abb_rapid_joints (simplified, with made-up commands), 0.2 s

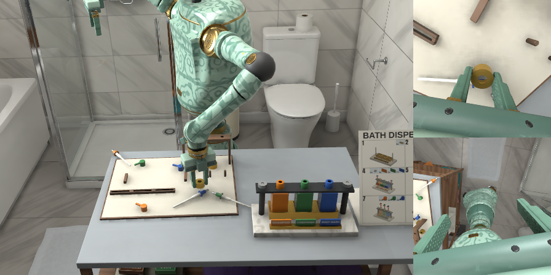R joints 133 27 -102 89 -96 119 -159, 443 -119 438, 0 0 -100, 0 -100 0, 110. L joints 30 101 -68 113 -113 55 -87, 253 516 47, 0 0 -100, -100 1 0, 33. Torso joints 383. Base. Camera 668 1741 1032, -29 -80 -53, -93 36 -3
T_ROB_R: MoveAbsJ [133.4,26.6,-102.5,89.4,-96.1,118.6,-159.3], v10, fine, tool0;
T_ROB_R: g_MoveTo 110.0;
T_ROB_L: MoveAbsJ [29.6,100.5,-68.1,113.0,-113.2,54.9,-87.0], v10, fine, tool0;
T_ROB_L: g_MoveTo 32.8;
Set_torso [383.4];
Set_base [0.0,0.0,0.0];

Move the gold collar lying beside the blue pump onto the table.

T_ROB_L: MoveAbsJ [29.7,100.8,-67.9,113.0,-112.7,55.1,-87.4], v20, fine, tool0;
T_ROB_L: g_MoveTo 26.9;
Set_base [0.1,0.0,0.0];
